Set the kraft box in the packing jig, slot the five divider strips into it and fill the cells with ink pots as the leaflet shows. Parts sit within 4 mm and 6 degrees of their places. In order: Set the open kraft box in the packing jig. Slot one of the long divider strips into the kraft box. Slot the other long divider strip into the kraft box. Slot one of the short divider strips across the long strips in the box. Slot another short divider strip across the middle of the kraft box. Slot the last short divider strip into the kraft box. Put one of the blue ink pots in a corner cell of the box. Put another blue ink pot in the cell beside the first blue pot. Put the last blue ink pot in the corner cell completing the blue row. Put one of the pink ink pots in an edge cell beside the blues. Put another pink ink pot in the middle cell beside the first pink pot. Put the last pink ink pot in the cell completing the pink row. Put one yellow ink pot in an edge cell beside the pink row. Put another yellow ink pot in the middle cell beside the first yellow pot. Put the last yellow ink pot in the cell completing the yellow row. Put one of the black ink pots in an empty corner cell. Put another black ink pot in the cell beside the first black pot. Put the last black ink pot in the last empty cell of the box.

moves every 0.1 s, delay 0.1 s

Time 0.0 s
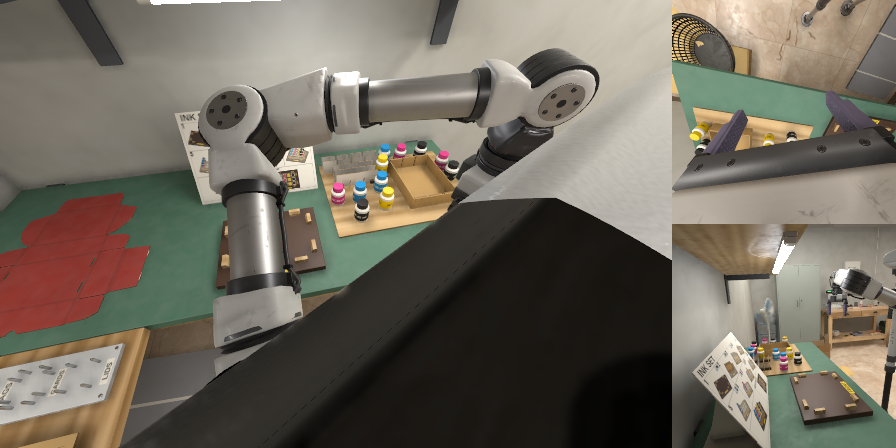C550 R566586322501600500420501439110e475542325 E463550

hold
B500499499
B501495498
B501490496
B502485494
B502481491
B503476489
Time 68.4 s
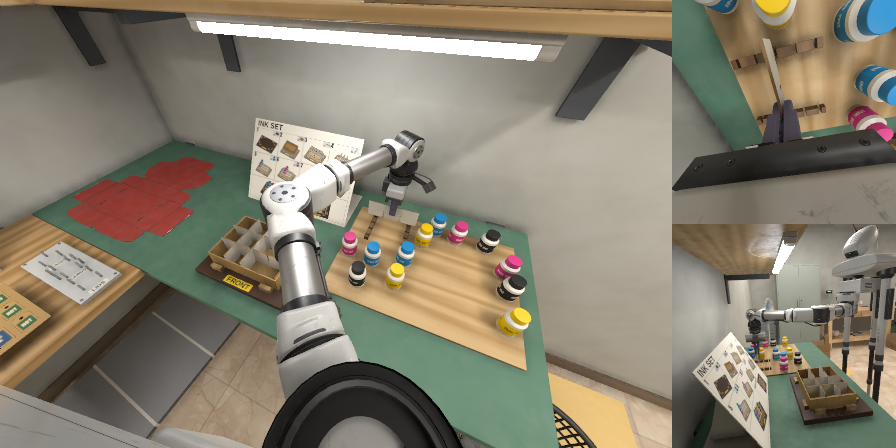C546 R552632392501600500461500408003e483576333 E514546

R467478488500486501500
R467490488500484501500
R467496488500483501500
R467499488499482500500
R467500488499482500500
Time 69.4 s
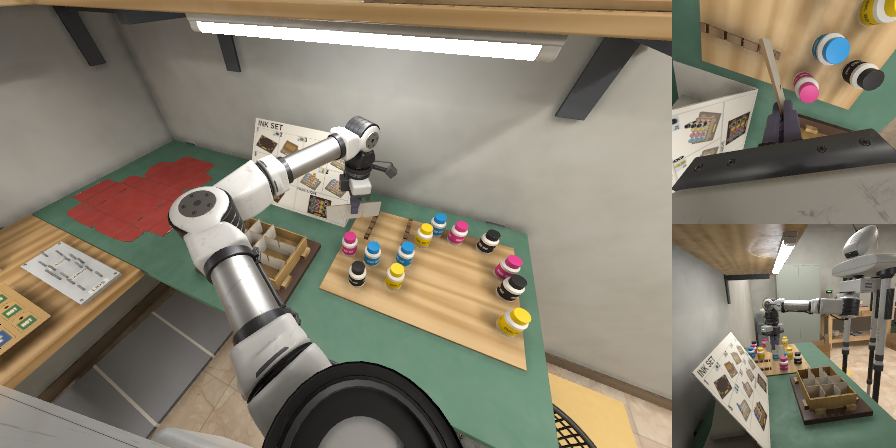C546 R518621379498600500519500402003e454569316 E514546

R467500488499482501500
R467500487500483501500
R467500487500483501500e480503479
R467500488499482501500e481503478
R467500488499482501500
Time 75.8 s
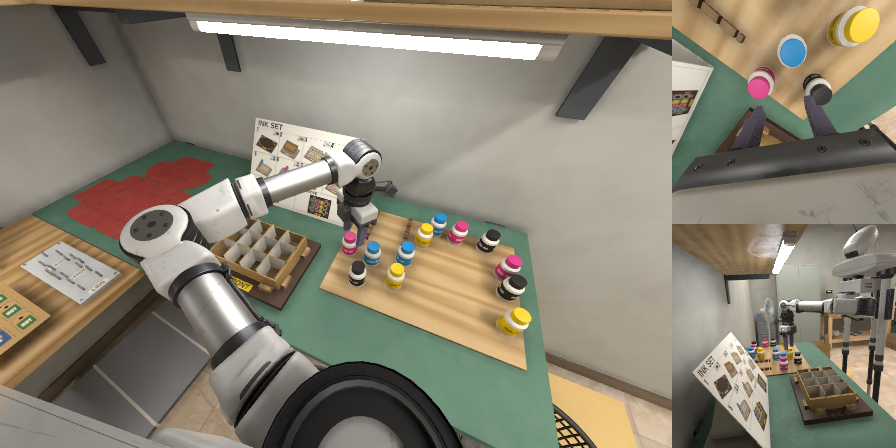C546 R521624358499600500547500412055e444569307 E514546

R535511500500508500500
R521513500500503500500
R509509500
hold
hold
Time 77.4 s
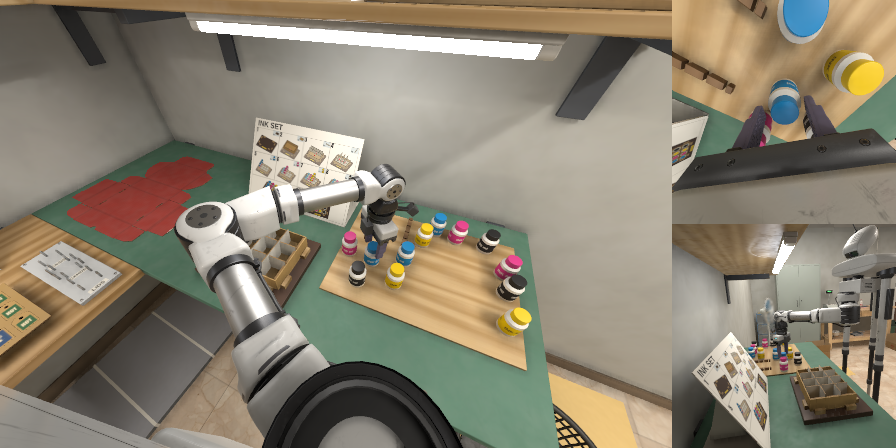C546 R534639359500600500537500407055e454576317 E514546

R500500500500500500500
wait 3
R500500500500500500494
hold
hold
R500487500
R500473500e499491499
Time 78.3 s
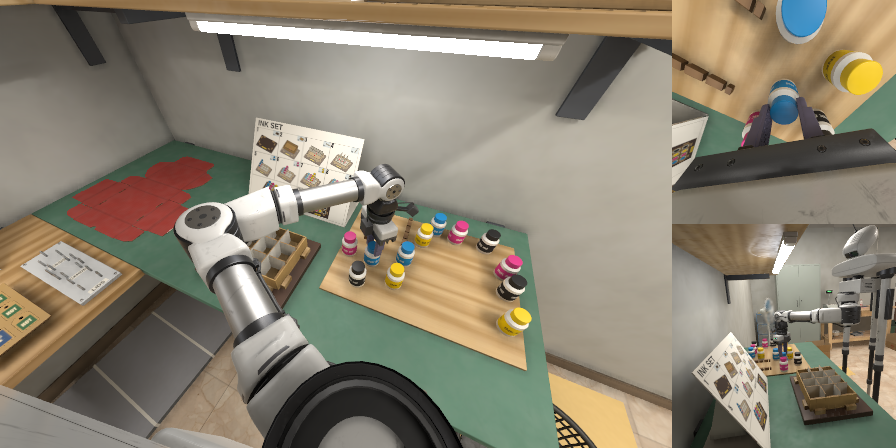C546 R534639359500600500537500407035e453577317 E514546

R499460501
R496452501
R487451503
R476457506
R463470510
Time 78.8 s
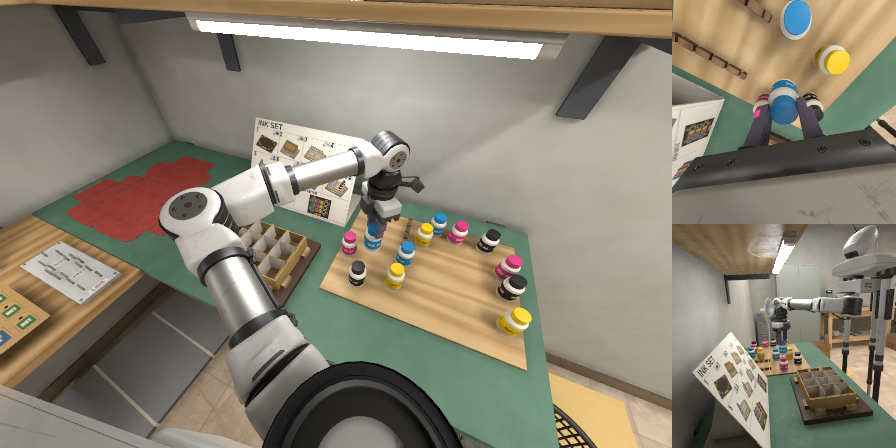C546 R531618360500600500537500407035e452567315 E514546

R455483511
R450493513
R449499513
R449502513
R448502513
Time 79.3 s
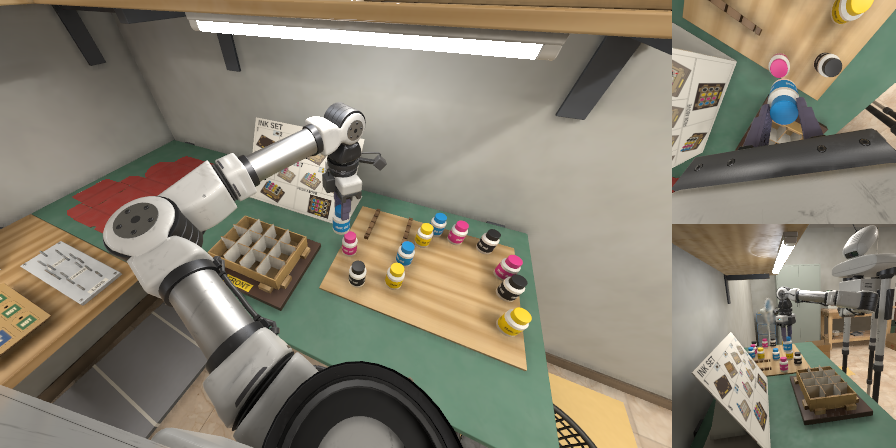C546 R507609366501600500537500407035e442564304 E514546

R448502513
R449502513
R449502513
R449501513
R449501513
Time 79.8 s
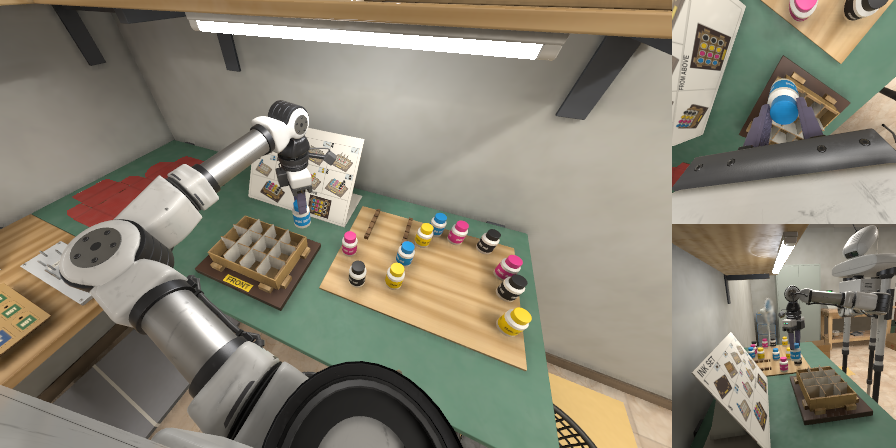C546 R479610373500600500537500407035e435566295 E514546

R449501514
R449502514
R449502513
R450504513
R454507512
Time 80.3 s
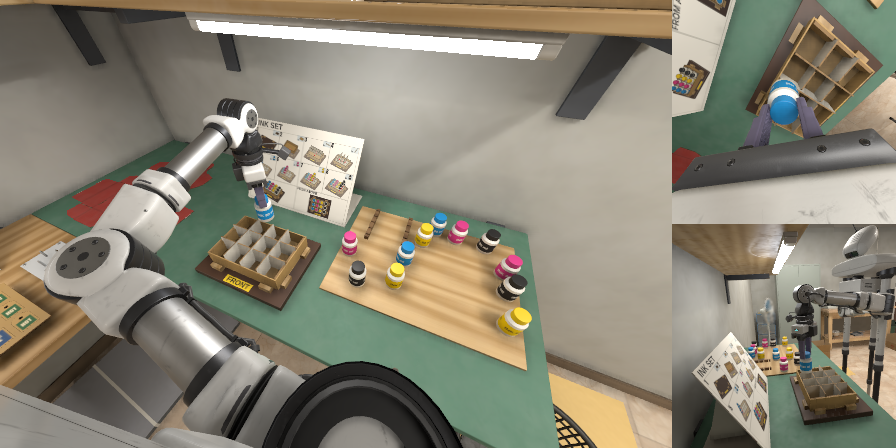C546 R451611380500600500537500407035e433567292 E514546

R466512510500500500500
R479514506
R491509503
R498503501
hold
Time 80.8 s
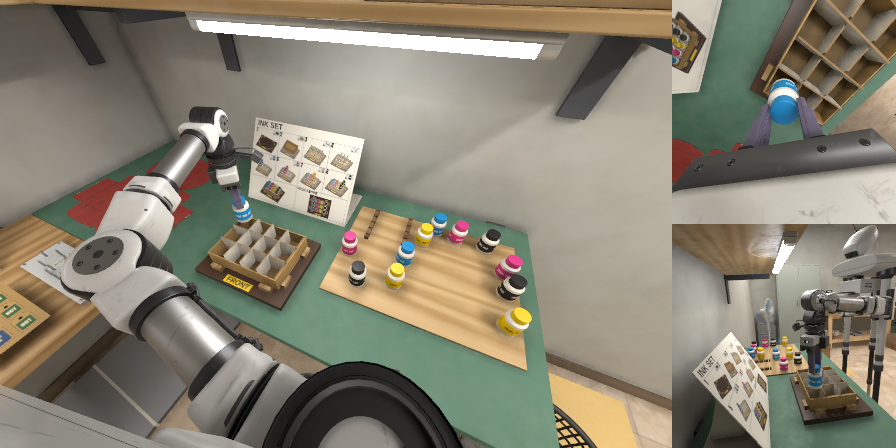C546 R435617384500600500537500407035e434569294 E514546

hold
R500506500
R500513500
R500517500
R500518500
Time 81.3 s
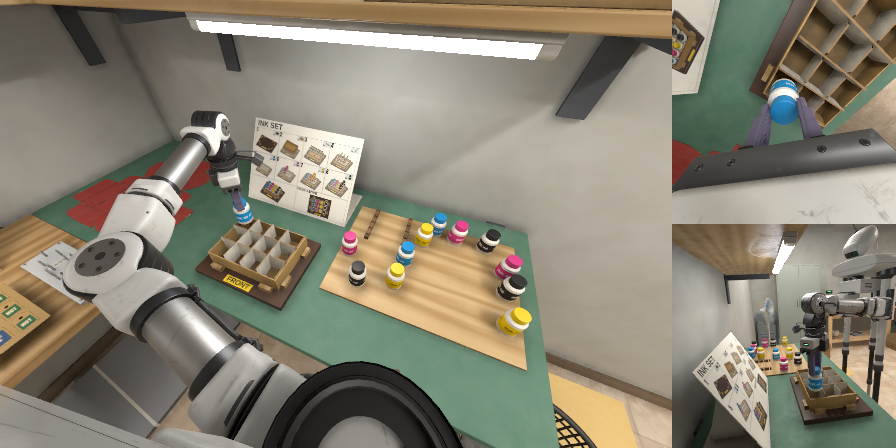C546 R435620385500600500537500407035e434571294 E514546

R499522500e499515499
R499525500
R500523500
R500518500
R500512500
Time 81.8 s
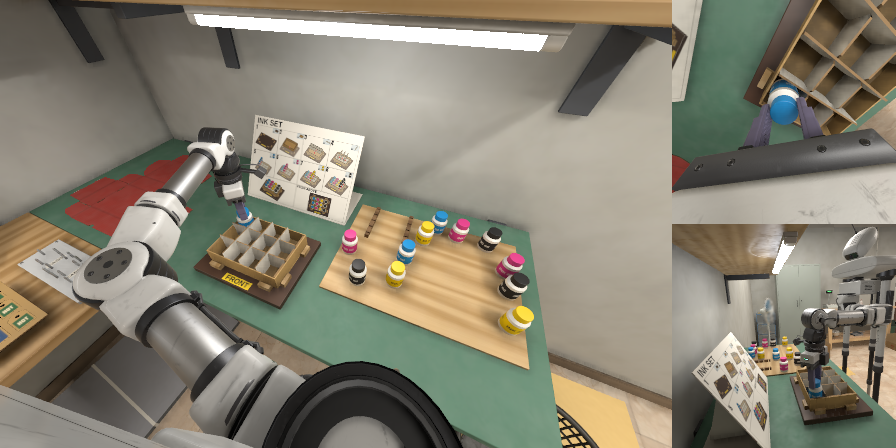C546 R435630384500600500537500407035e433576294 E514546

R500504500
hold
hold
R500500500500500500519
hold
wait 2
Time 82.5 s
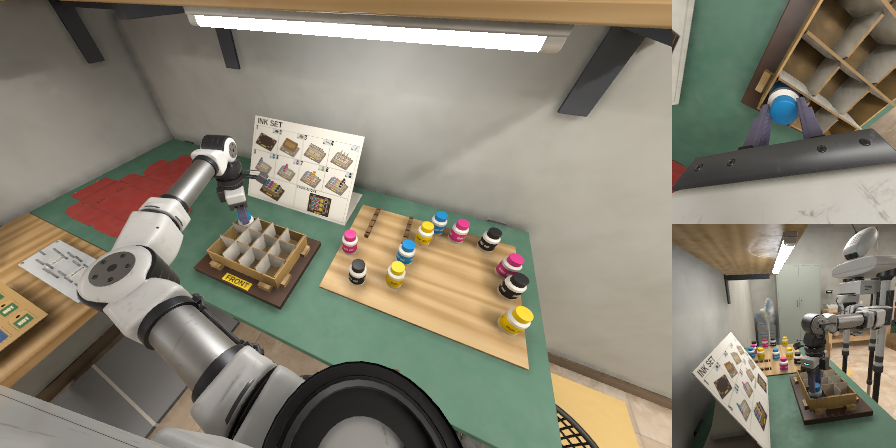C546 R435633385500600500537500407035e433577294 E514546

hold
hold
hold
hold
R500488500
R503476499
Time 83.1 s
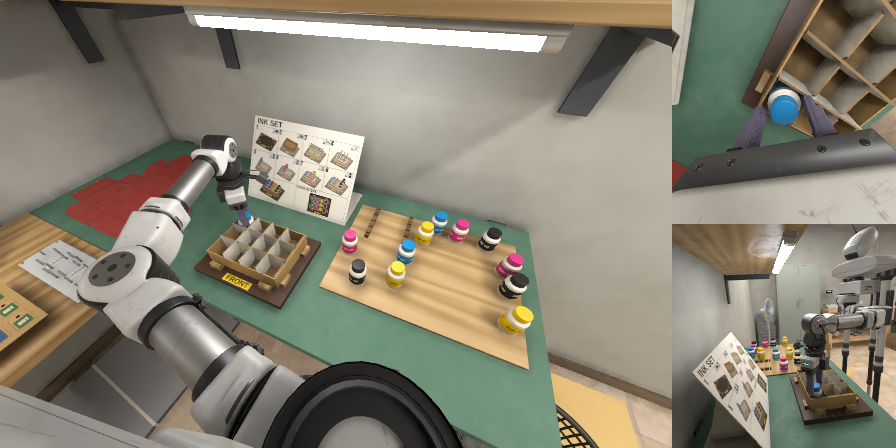C546 R435633384500600500537500407054e433577294 E514546

R517471496
R533476493
R544485491
R549494490
R551499489500500500500
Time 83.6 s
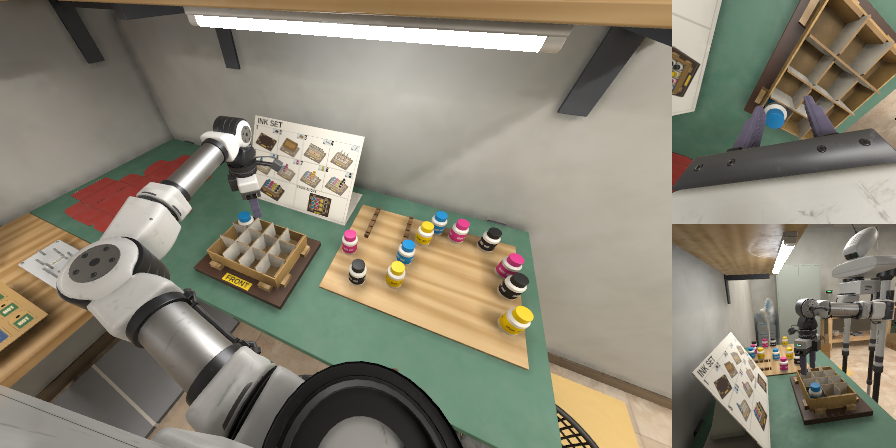C546 R450621381500600500537500407054e433571293 E514546

R551500489
R551501490
R552501490
R551501489
R551500489
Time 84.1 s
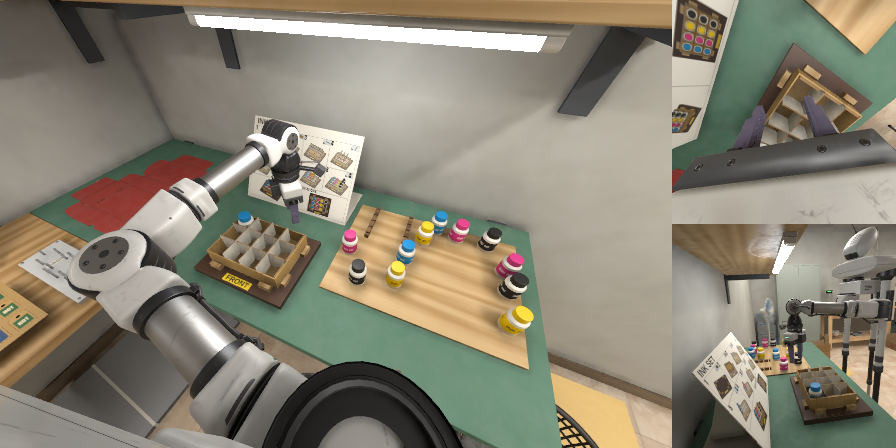C546 R478621376500600500537500407054e434571295 E514546

R551500490
R551501490
R551501489
R551501489
R551501490500500500500e520501523
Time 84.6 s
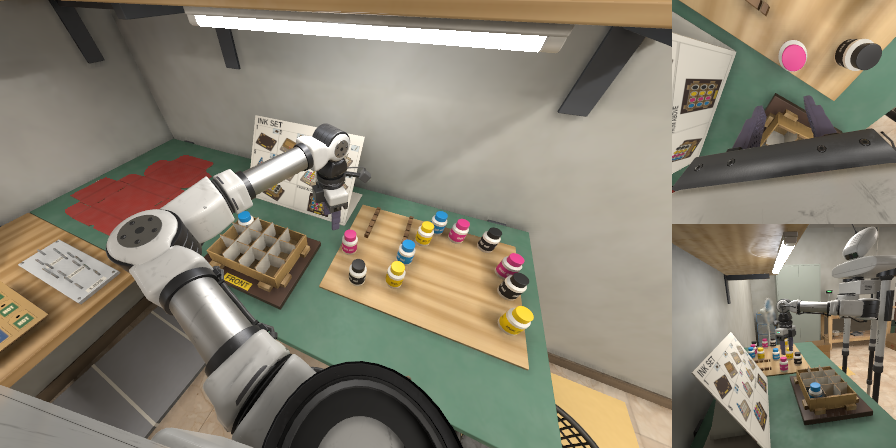C546 R506621370500600500537500407054e441569304 E514546

R552501490
R552501490
R551501489
R551500490
R551501490
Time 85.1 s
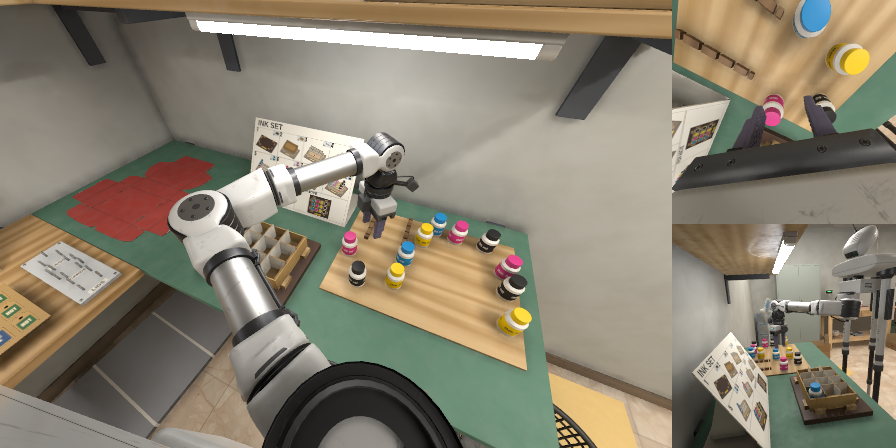C546 R534623364500600500537500407054e454570317 E514546

R550504490
R546507490
R535510493
R521513496
R509509498
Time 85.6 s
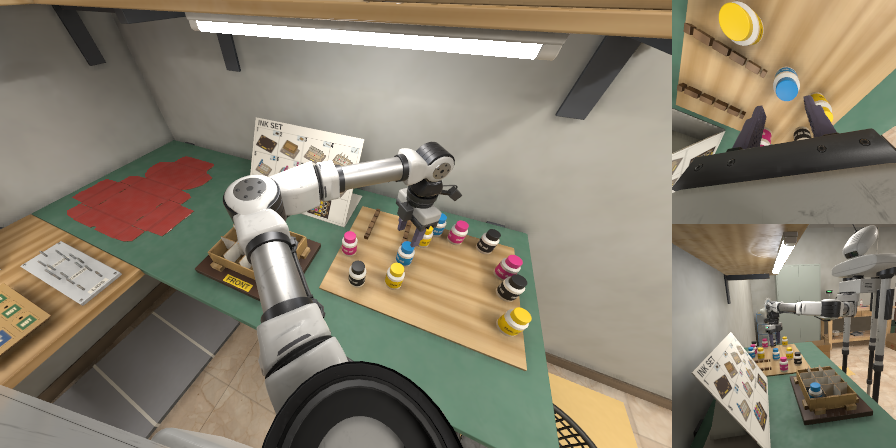C546 R557627359500600500537500407054e471570328 E514546

R503503499
hold
hold
R499511500
R499522500e498514500
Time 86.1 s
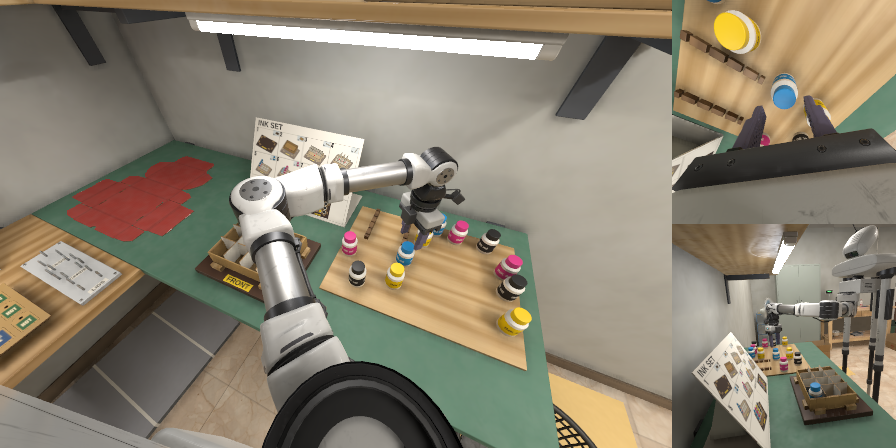C546 R559629359500600500537500407054e473572329 E514546

R500525500e498515500
R500520500e499511500
R500511500501500500500e499508500
R500504500e500504500
Re500500500
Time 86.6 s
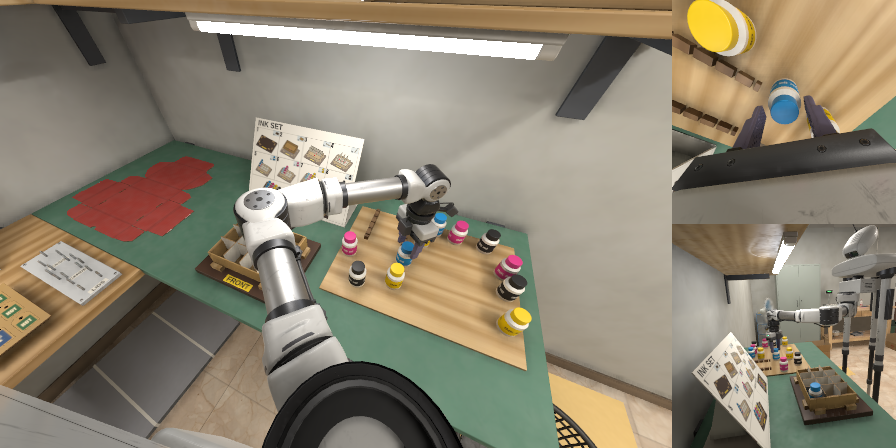C546 R558639359500600500537500407054e473578329 E514546

R500501500500500500477
hold
hold
hold
hold
